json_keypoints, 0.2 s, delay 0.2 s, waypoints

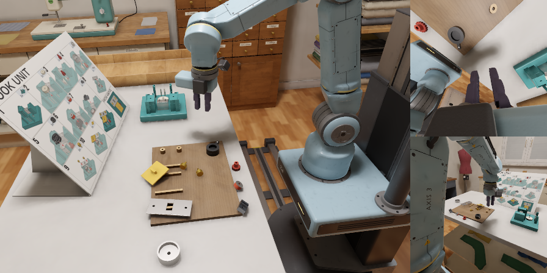R 453 5 117, 0 -1 -100, 87 -50 1, 18. Camera 533 727 542, -8 -81 -59, -99 12 -3
{"arm": {"points": [452.5, 6.2, 237.0, 436.2, 14.8, 116.9, 469.4, -4.1, 117.1]}}

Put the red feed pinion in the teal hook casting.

{"arm": {"points": [409.6, 97.9, 230.2, 392.6, 107.2, 110.2, 425.1, 87.2, 110.2]}}
